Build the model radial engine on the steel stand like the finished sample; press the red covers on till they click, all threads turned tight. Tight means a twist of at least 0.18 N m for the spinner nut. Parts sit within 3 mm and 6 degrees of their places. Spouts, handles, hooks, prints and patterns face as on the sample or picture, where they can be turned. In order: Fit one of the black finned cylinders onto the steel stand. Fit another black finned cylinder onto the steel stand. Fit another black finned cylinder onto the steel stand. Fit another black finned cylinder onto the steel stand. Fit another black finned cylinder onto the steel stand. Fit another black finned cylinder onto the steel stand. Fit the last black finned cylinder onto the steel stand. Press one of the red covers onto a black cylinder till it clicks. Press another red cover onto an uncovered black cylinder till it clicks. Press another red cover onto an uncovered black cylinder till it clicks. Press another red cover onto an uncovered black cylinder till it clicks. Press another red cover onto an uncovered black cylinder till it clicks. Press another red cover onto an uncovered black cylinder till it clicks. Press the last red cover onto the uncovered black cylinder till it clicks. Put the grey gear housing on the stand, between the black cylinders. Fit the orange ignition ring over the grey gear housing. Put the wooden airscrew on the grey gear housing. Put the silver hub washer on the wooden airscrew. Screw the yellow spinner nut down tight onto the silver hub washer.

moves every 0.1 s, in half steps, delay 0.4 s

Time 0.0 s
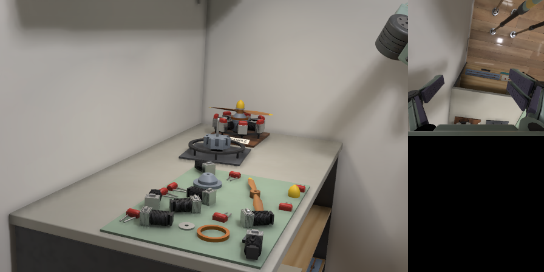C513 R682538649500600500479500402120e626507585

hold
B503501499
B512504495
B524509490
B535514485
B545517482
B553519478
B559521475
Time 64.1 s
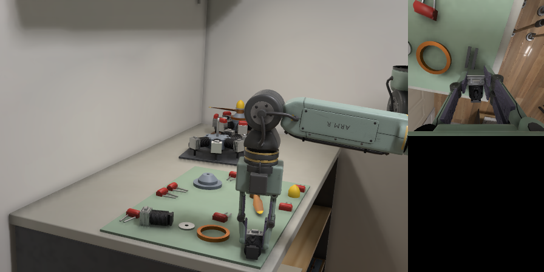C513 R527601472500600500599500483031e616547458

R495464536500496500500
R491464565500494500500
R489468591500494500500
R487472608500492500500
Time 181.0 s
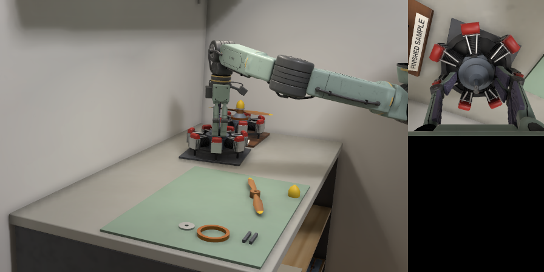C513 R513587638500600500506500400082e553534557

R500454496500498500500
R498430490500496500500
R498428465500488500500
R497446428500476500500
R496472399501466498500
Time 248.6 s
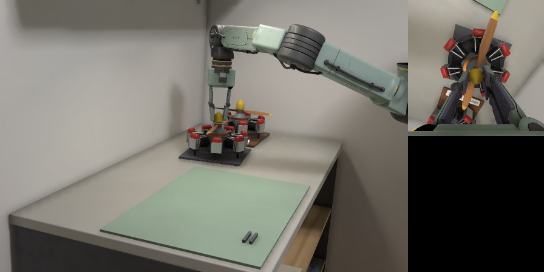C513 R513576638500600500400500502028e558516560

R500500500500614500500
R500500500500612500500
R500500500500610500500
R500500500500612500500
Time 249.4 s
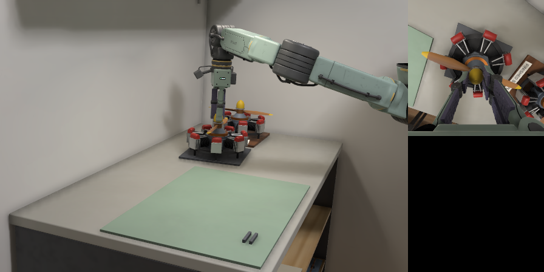C513 R513576638500600500500500600028e555525559

R501500498500612500500
R501500498500612500500
R501500498500610500500
R501500498500610500500
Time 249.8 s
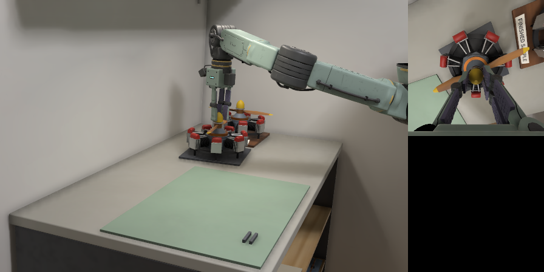C513 R513576638500600500574500567028e554528559

R501500498500612500500
R499500497500612500500
R499500497500612500500e500498500
R499500497500610500500e501488503
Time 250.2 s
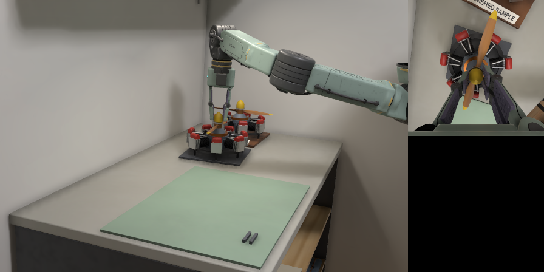C513 R513576638500600500600500491028e553531559

R499500497500614500500
R498500499500612500500
R498500499500604500500
R498500499500590500500
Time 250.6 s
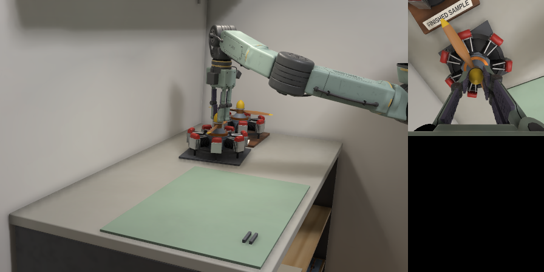C513 R513576638500600500561500421028e553532559

R498500499500564500500
R498500499500530500500
hold
R498500499500500500500
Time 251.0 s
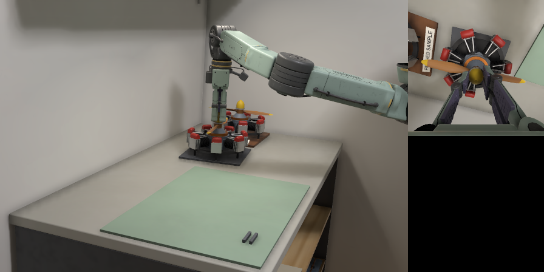C513 R513576638500600500486500401028e553533559

hold
hold
R498500499500498500510
hold
hold
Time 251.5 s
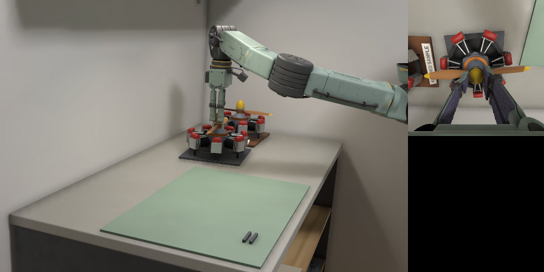C513 R513576638500600500465500406028e553533559

R500500500500500500500
hold
hold
R500500500500482500500
R500500500500452500500
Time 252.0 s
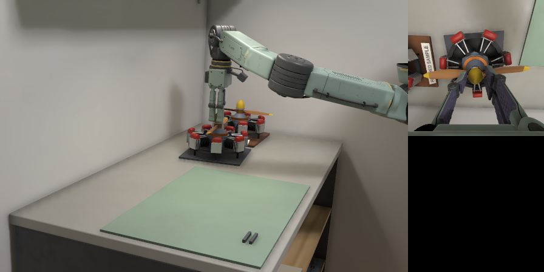C513 R513576638500600500466500406038e553533559

R500500500500422500500
R500500500500402500500
R500500500500394500500
R500500500500388500500
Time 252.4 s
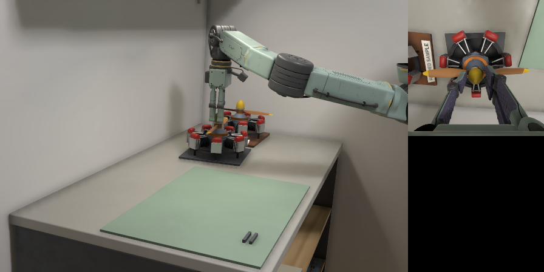C513 R513576638500600500475500403038e553533559

R500500500500390500500
R500500500500390500500
R500500500500388500500
R500498500500388500500
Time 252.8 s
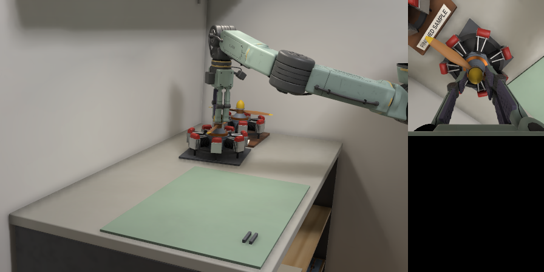C513 R513576638500600500546500411038e553531559

R500498500500386500500
R500500500500390500500
R500500500500388500500
R500500500500388500500
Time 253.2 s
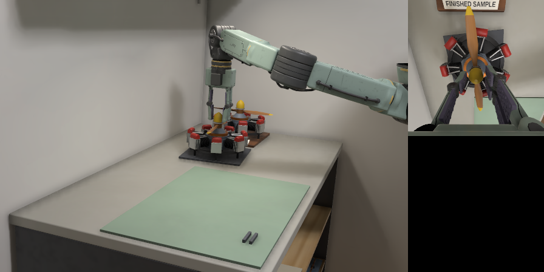C513 R513576638500600500597500474038e554528559

R500500500500388500500
R500498500500388500500
R500500500500390500500
R500500500500388500500
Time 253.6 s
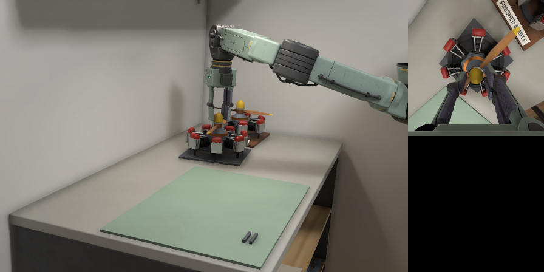C513 R513576638500600500585500553038e555525559

R500500500500388500500
R500498500500388500500e498504499
R500498500500388500500
R500502500500390500500e502496501
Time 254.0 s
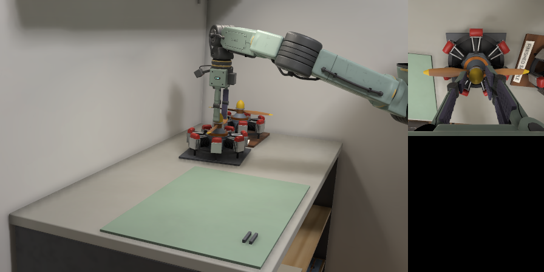C513 R513576638500600500518500598038e556520559

R500500500500388500500e502496501
R500500500500388500500e497506501
R500500500500396500500
R500500500500410500500
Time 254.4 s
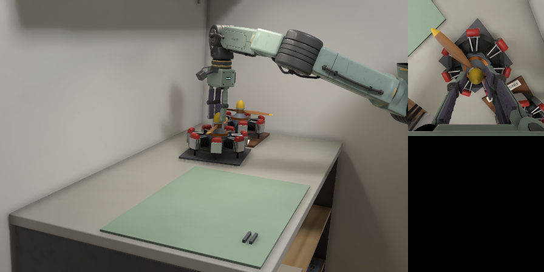C513 R513576638500600500440500580038e557519559

R500498500500436500500
R500500500500470500500
hold
R500500500
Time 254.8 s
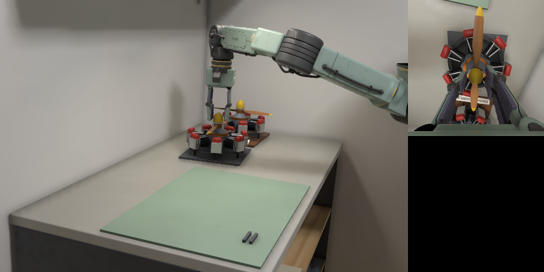C513 R513576638500600500401500513038e557519559

R500498500500500500500
R500500500500500500478
R500500500
hold
hold
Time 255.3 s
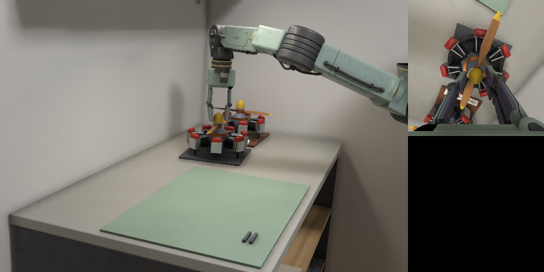C513 R513576638500600500400500492038e558517560

hold
hold
hold
hold
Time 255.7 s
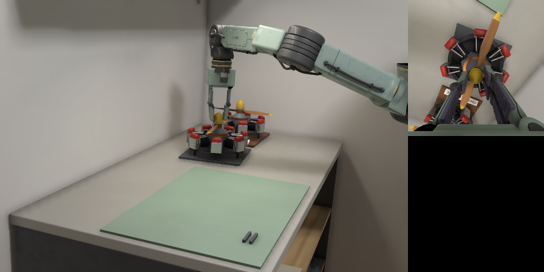C513 R513576638500600500400500492029e558517560

R500500500500518500500
R498500499500548500500
R498500499500578500500
R500500500500598500500
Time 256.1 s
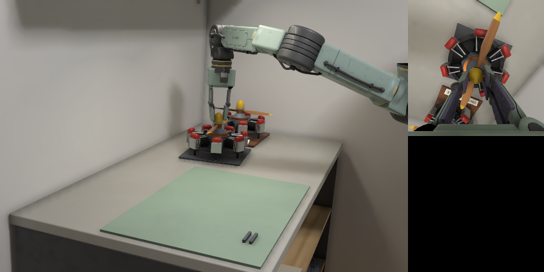C513 R513576638500600500400500492028e558517560

R500500500500608500500
R500500500500612500500
R500500500500610500500
R500500500500610500500
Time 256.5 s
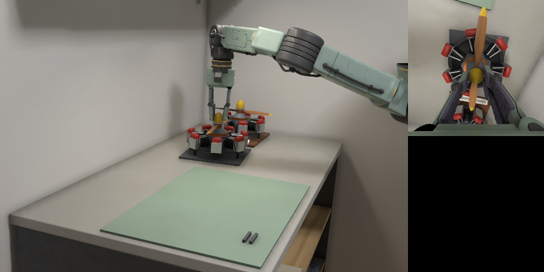C513 R513576638500600500403500525028e557518559

R500500500500614500500
R500500500500610500500e493528496
R500500500500612500500
R500500500500612500500
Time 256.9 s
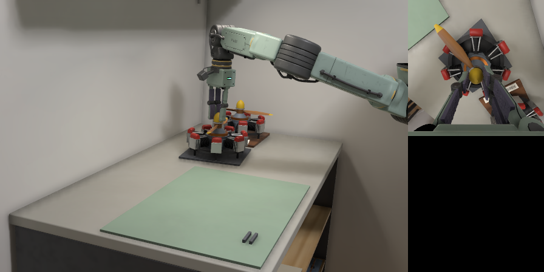C513 R513576638500600500450500587028e556522559

R500500500500612500500
R500500500500612500500
R500500500501612498500
R501500498501614498500
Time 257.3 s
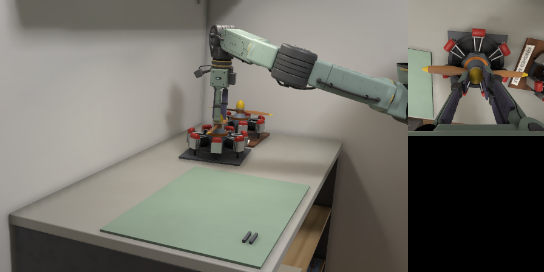C513 R513576638500600500531500595028e554528559

R501500498500614500500
R501500498500610500500
R501500498500612500500
R501500498500612500500
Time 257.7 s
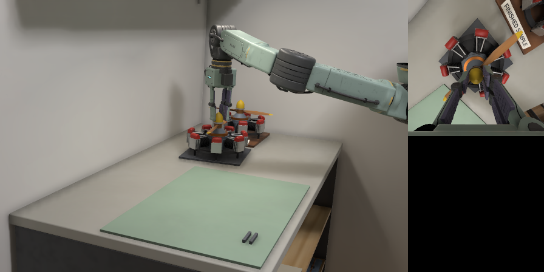C513 R513576638500600500591500542028e554530559

R501500498500610500500e502488501
R501500498500610500500
R499500497500612500500
R499500497500614500500
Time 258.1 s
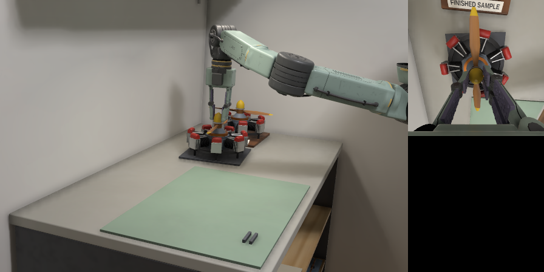C513 R513576638500600500592500460028e553533559

R498502499500606500500
R498502499498594499500
R501502498498570499500
hold
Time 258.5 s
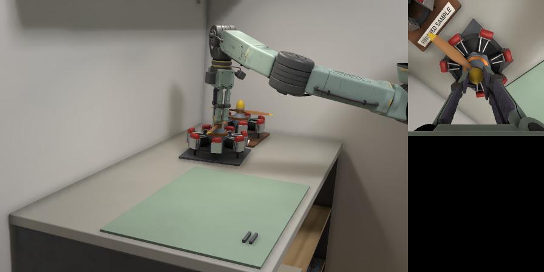C513 R513576638500600500534500406028e553532559

R498500499499512502500
hold
R498500499500502500500
hold
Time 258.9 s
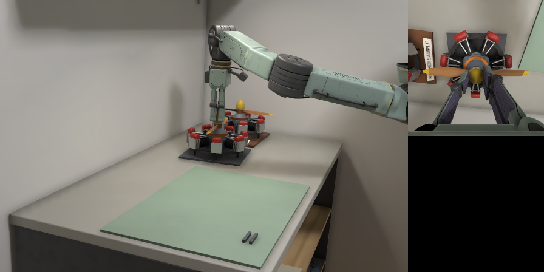C513 R513576638501600500471500404028e553534559

R498500499500500500537
hold
hold
hold
hold
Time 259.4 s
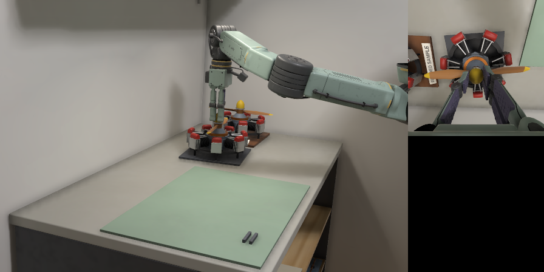C513 R513576638501600500466500406028e553534559

hold
hold
hold
R500494500e503488499
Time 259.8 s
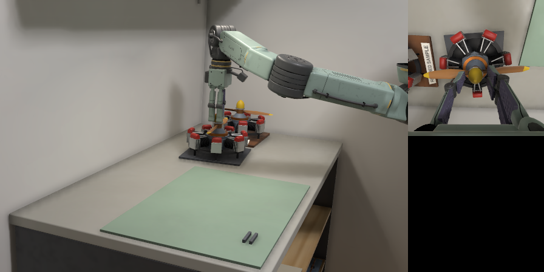C513 R513576638500600500466500406050e553534559

R500482500e507468499
R500460500e510458503
R501436498
R512428495
